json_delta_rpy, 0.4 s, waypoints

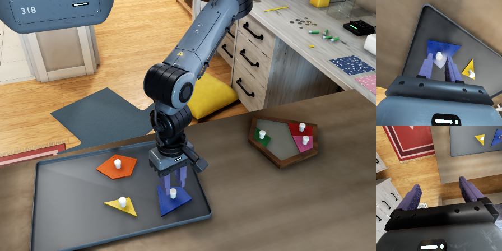R 589 -253 440, 0 0 -100, 0 100 0, 94. L 530 180 56, 0 0 -100, 26 -97 0, 32. Base. Camera 1081 21 717, -73 26 -64, 33 94 1

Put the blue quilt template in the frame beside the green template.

{"right": {"position": {"x": 0.0, "y": -0.1, "z": 0.0}}, "left": {"position": {"x": -0.6, "y": 1.3, "z": -27.9}}, "base": {"forward": 0.0, "left": 0.3, "turn_left": 0.0}}
